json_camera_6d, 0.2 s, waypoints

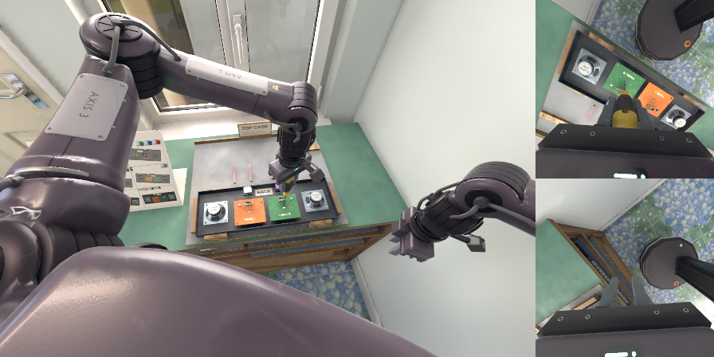R 344 181 549, 0 57 82, -37 76 -53, 25. L 60 20 624, 0 57 82, -83 46 -32, 31. Base. Head 22 55. Camera 732, 0 -57 -82
{"right": {"position": [0.344, 0.181, 0.549], "rotation": [0.928, 0.309, -0.209, -0.373, 0.765, -0.525], "gripper": 0.025}, "left": {"position": [0.060, 0.020, 0.624], "rotation": [0.561, 0.681, -0.470, -0.828, 0.464, -0.316], "gripper": 0.031}, "base": [0.000, 0.000, 0.000], "head": [0.382, 0.960]}

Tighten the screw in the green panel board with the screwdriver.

{"right": {"position": [0.343, 0.181, 0.549], "rotation": [0.928, 0.309, -0.209, -0.373, 0.765, -0.526], "gripper": 0.025}, "left": {"position": [0.061, 0.019, 0.625], "rotation": [0.876, 0.398, -0.274, -0.483, 0.721, -0.497], "gripper": 0.000}, "base": [0.000, 0.000, 0.000], "head": [0.382, 0.960]}
